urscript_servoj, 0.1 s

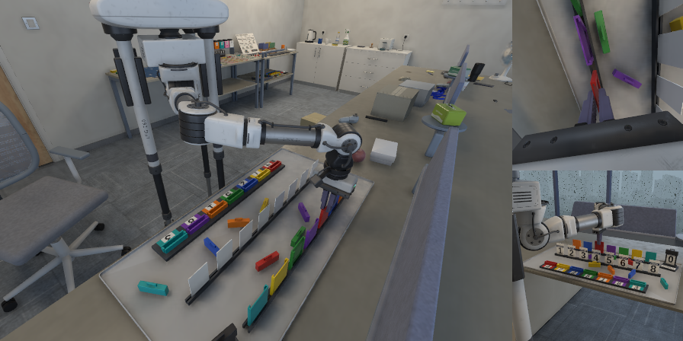R joints 12 94 -95 76 95 -87 -51, 790 264 88, 0 -1 -100, -91 -41 0, 7. Torso joints 578. Base. Camera 1147 -172 567, -73 39 -56, 46 89 2
servoj([0.2112, 1.6445, -1.6561, 1.3282, 1.6604, -1.5134, -0.8863])
rq_move(239)
set_torso([0.578])
set_base([0.000, 0.000, 0.0000])

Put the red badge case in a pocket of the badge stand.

servoj([0.2263, 1.6954, -1.6256, 1.3726, 1.7015, -1.5489, -0.8563])
rq_move(245)
